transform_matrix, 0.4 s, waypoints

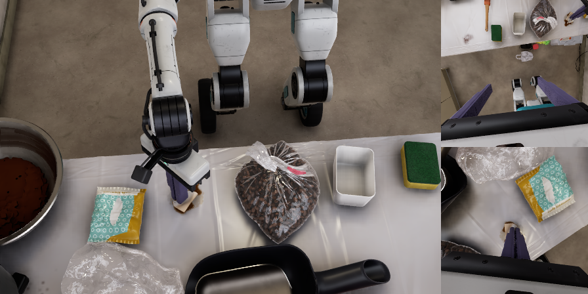R 655 -288 16, 4 -1 -100, -74 -67 -3, 3. L 392 127 370, 0 0 -100, 0 -100 0, 128. Camera 1117 -248 958, -51 5 -86, 8 100 0
right matrix: 0.673 -0.738 0.041 0.655 -0.739 -0.674 -0.007 -0.288 0.033 -0.026 -0.999 0.016; gripper: 0.003
left matrix: 1.000 0.000 0.000 0.392 0.000 -1.000 0.000 0.127 0.000 0.000 -1.000 0.370; gripper: 0.128

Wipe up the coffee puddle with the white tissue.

right matrix: 0.673 -0.738 0.051 0.659 -0.739 -0.674 -0.001 -0.276 0.036 -0.037 -0.999 0.016; gripper: 0.006
left matrix: 1.000 -0.001 0.000 0.392 -0.001 -1.000 0.000 0.126 0.000 0.000 -1.000 0.370
